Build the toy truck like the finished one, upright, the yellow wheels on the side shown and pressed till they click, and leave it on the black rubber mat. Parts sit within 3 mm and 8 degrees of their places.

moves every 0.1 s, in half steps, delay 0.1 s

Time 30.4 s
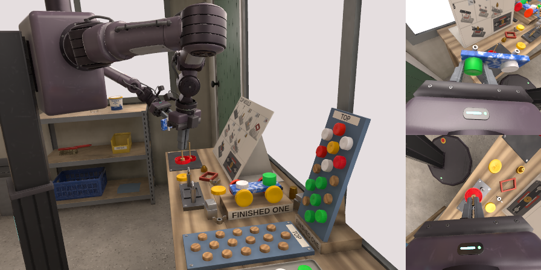C516 R476582497484598512562500579004e500494419 L460585619570557457448500414041e354501612

R481502621502498500500
R481500621
R479502621
R479502621502498500500
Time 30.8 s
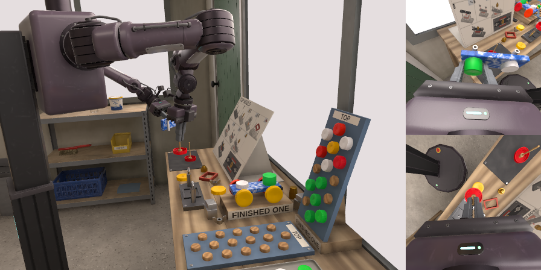C516 R472583525483598512561500580004e505494448 L460585619570557457448500414041e354500612

R481508615e473506617
R484526601e466514603
R487548581502498498500e468528587
R492568548e473540561
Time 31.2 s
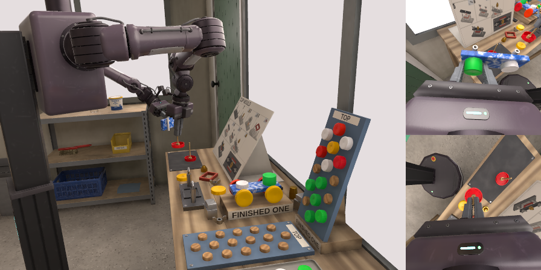C516 R468586550483598512560500580004e500496474 L460585619570557457448500414041e354501612

R497578522e480544537
R500576504e485542523
R500564496e489536512
R502542494500500500500e491524512
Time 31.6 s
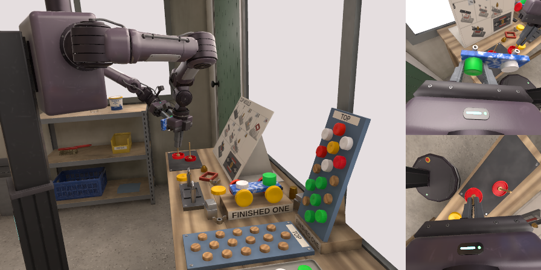C516 R467602558483598512559500581004e496505483 L460585619570557457448500414041e354500612

R500522496
hold
hold
R500498496
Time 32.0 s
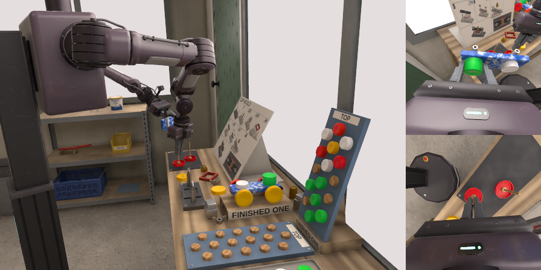C516 R467608558483598512559500581004e494508484 L460585619570557457448500414041e354500612

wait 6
R500498496
hold
hold
hold
R500504498
R500510498
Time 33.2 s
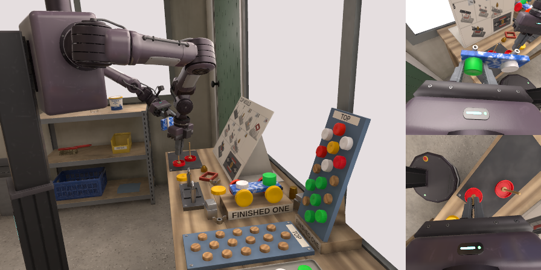C516 R467608558483598512559500581004e495508484 L460585619570557457448500414041e354500612

R498512498
R500508498500500500520
R500504496
hold
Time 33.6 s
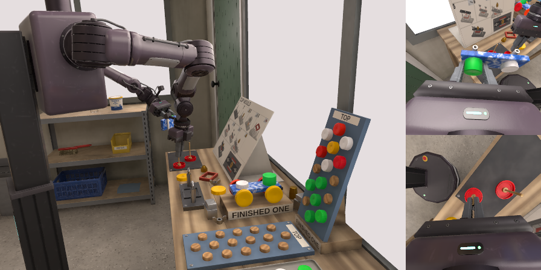C516 R467611558483598512559500581004e494509484 L460585619570557457448500414041e354500612

hold
hold
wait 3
R500486496500500498500
R500472496500496496500
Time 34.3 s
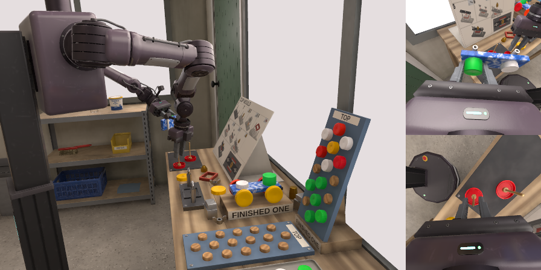C516 R467611558483598512559500581024e494509484 L460585619570557457448500414041e354500612

R502448496498492492500
R506426498494490490540 L500496494
R520412511491488486540 L503496484
R537410520491486484540 L509498468
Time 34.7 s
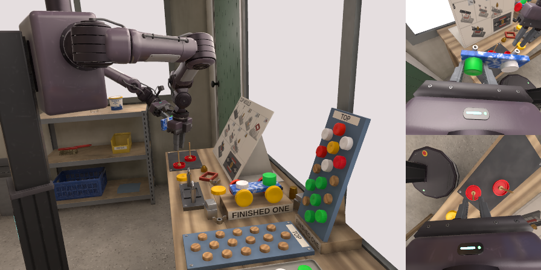C516 R468600558488599509555499584024e494502485 L460585619570557457448500414041e354500612

R543418526491486486540 L519498439500498500500
R541432522492488488540e468446537 L528498413
R529452515494492492540e471456529 L534498393500496500500
R518470507498496496540e479474521 L533498385500496500500
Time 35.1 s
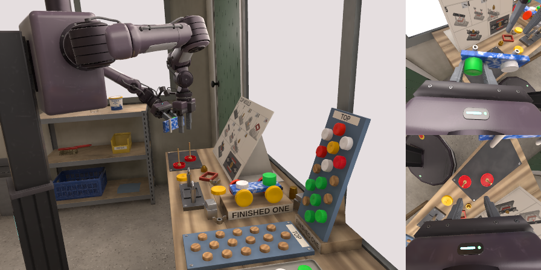C516 R476583564498600502546499589057e489490492 L464586607571557458449500414041e353501612

R508486502500498498539 L530502395
R502494498 L526508415500498500500
L518524443500498500500
L507534472
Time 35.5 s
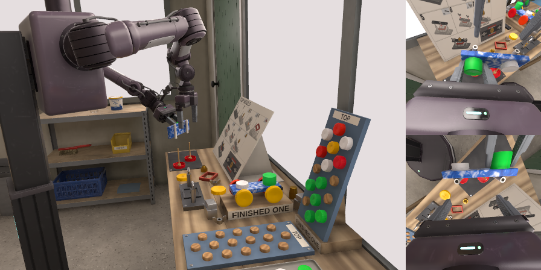C516 R479579565500600501544500590110e487486494 L471587585571558460451500413041e358503613

L500528490
L498514496
L498506498
L500500496
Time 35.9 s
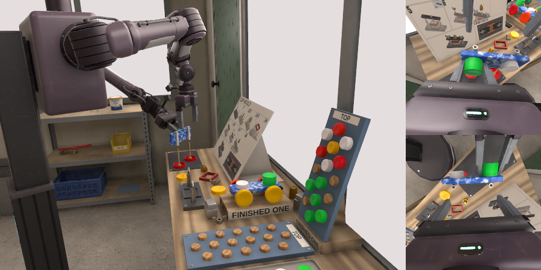C516 R479579565500600501544500590110e487486494 L472593582572557460452500412041e361506613

hold
hold
hold
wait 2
L498502498
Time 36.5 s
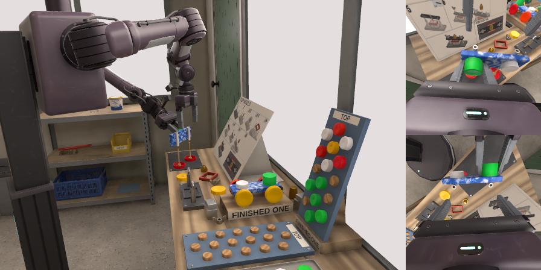C516 R479579565500600501544500590110e487486494 L472593582572557460452500412041e361506613

L500508498500498500500
L500510498
L500508498
L498510496
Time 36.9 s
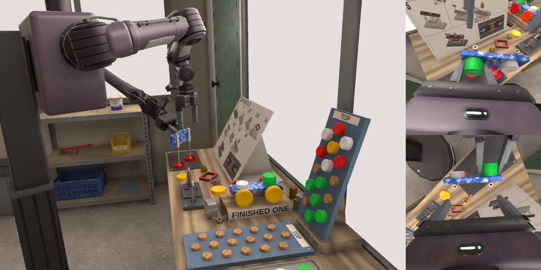C516 R479579565500600501544500590110e487486494 L472595582572558461453500412041e362507612

L498510496
hold
L500500498
hold
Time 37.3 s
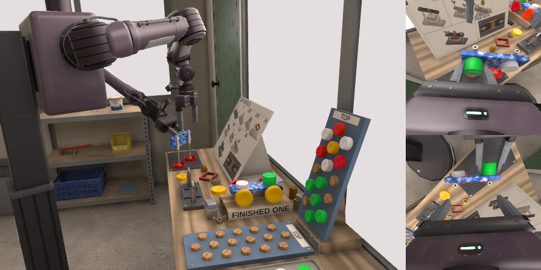C516 R479579565500600501544500590110e487486494 L472597582572558461452500412041e363508612

hold
R499504484500502502460 L500508496
R499512466502504504500 L498522496e520508499
R495522438506510506500 L500540496
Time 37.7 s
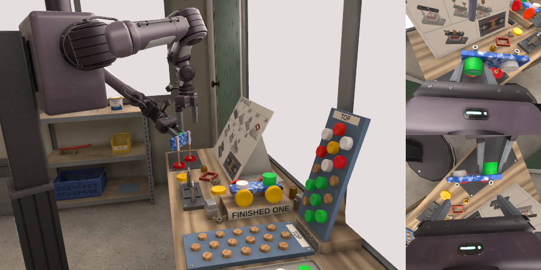C516 R479580563499600501545500589110e488486493 L472599582572557461452500412041e363508612

R494530412508514510500 L502550498
R492538394509516514500 L500550496
R491542390509518514500 L498540496
R490540394507518514500 L498526498
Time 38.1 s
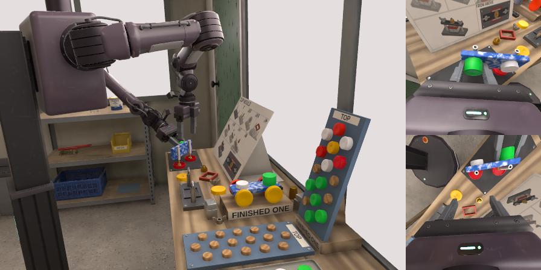C516 R478587544492599507555498584070e500491475 L472609582572557461452500412041e368513611

R490534406505514514500e522522405 L498518500
R493524432504510510500
R496516458502506506500
R497506480
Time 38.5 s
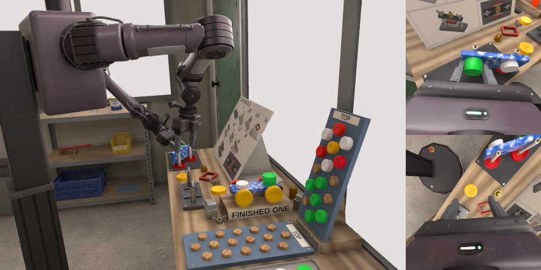C516 R476594527485598513563500578070e505496453 L472613581572557461452500412041e370516611

hold
R498500498
L498498498
hold
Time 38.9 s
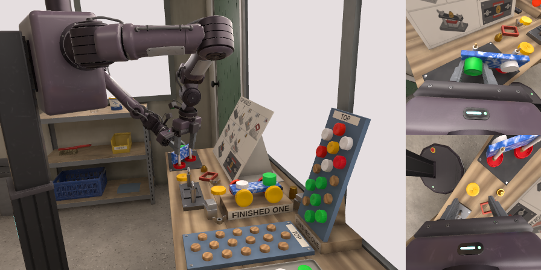C516 R476595525484598512563501577070e505497451 L472613582572558461452500412041e370516611

hold
R498514498502500500496
R496536498
R494568500
R490592502
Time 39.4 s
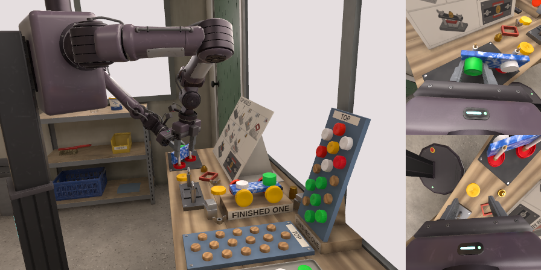C516 R476599525484598513563500577070e505499451 L472613582572558461452500412041e370516611

R490592502e493546526
R492576502502502498500
R492552502
R494534500
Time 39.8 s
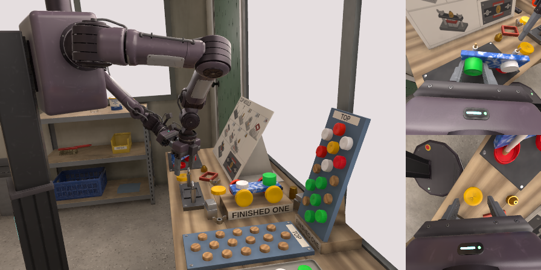C516 R474618526484598513564500577066e504509457 L472613582572558461452500412041e370516611

R498514500
hold
R498498498
R498500498500500500460
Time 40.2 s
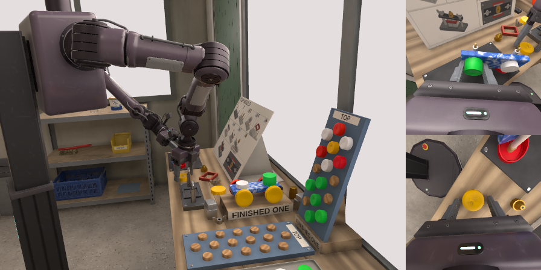C516 R473622527484598514564499577066e503512458 L472613582572558461452500412041e370516611

R500500498500500500460
R500498498500500500460
hold
R498498498500500500460
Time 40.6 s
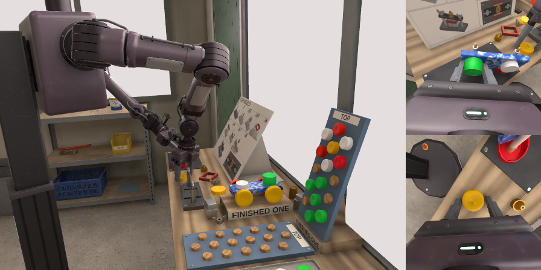C516 R473622527484598513564500577052e503512458 L472613582572558461452500412041e370516611

R498498498500500500490
R500498498502500500490
R500498498502500500490
hold
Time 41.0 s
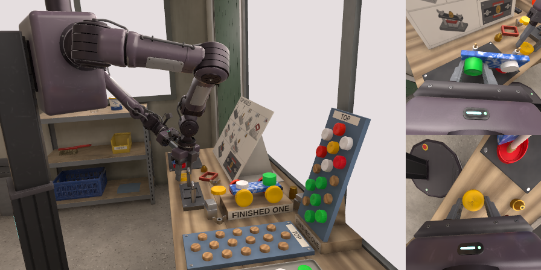C516 R473622527484598514564499577050e503512458 L472613582572558461452500412041e370516611

hold
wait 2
R500486496
R502470494500498500500
R506442492
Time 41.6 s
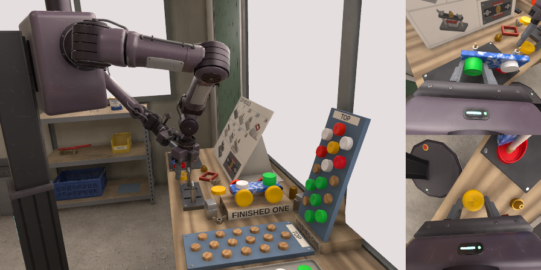C516 R473620527484598514564499577050e503512457 L472613582572558461452500412041e370516611

R506418492500498500500e509452482
R504400502e507442488
R503396518498498500500
R502420554498496500500
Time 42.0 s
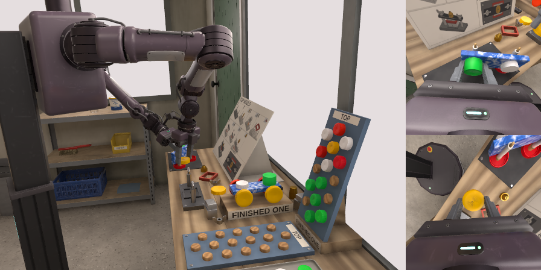C516 R475605526484598514563499578050e505502453 L472613582572558461452500412041e370516611

R504454590
R507480610500496500500
R507494614
R505498614502498500500e460504606
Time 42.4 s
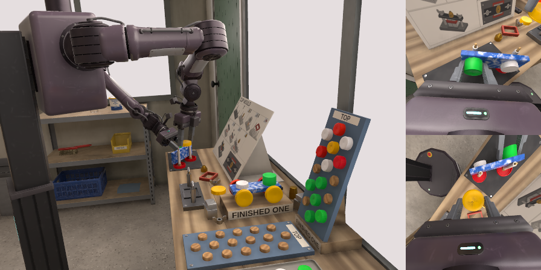C516 R476593547483598512560500580050e502497467 L472613582572558461453500412041e370516611

R505500610502498500500e448504604
R506502602e440508597
R506506588502498498500
R505516560
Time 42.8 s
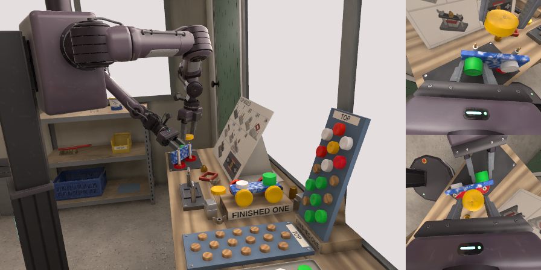C516 R477593569483598512559500580050e492498490 L472613582572558461452500412041e370516611

R504524536
R503520514
R500512500
R500506494
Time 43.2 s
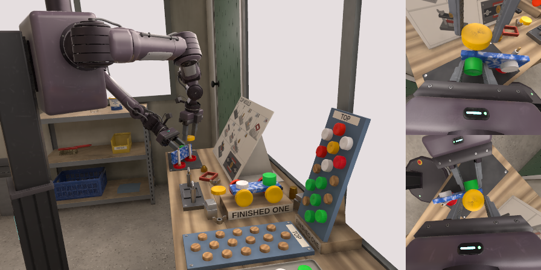C516 R478598579484598513559499581050e483502499 L472613582572558461452500412041e370516611

hold
hold
hold
hold
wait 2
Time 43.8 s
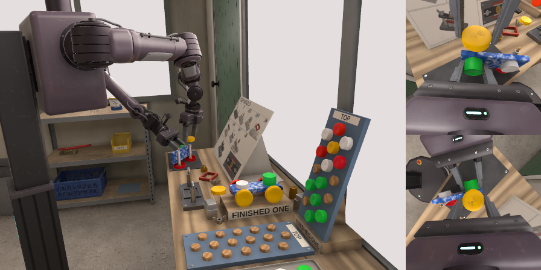C516 R478599579484598513559499581050e483503499 L472613582572558461452500412041e370516611

R500500496
R500504496
R500508496
R500508496
R500510496
